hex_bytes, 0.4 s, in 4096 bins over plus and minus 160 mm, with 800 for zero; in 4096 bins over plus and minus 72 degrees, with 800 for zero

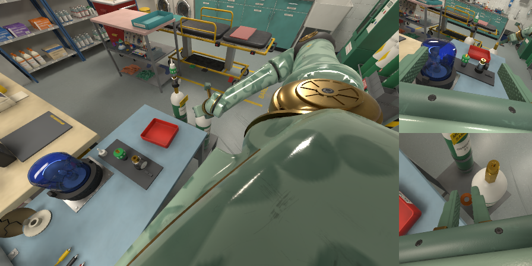R 2 481 481, -31 73 61, 89 0 46, 19. L -464 336 -40, 25 7 97, 97 -4 -25, 110. Base. Camera 574, 0 82 58, 100 0 0

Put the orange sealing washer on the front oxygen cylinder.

8C5A588EB7C0812845DBC800800800800800800000800800800
